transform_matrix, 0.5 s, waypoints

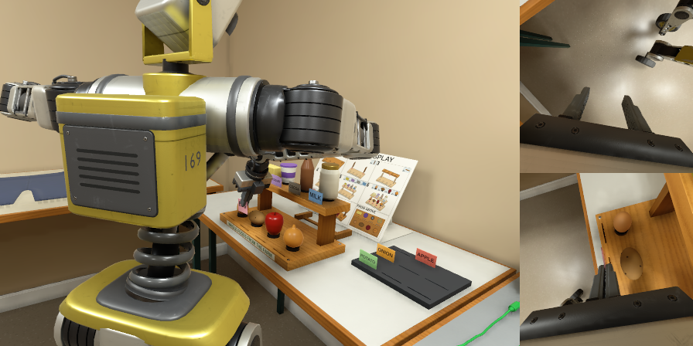R 500 40 120, 30 37 -88, 76 -65 -1, 1. L 360 311 144, 0 0 -100, -98 -19 0, 59. Base. Camera -445 -295 462, 93 28 -24, 30 -95 3
right matrix: 0.572 0.762 0.304 0.500 0.669 -0.648 0.365 0.040 0.475 -0.005 -0.880 0.120; gripper: 0.001
left matrix: 0.185 -0.983 0.002 0.360 -0.983 -0.185 0.003 0.311 -0.003 -0.003 -1.000 0.144; gripper: 0.059
base: 0.000 0.000 0.000

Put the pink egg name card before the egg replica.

right matrix: 0.568 0.763 0.308 0.552 0.668 -0.646 0.368 0.100 0.480 -0.003 -0.877 0.080; gripper: 0.000
left matrix: 0.185 -0.983 0.002 0.360 -0.983 -0.185 0.003 0.311 -0.002 -0.002 -1.000 0.143
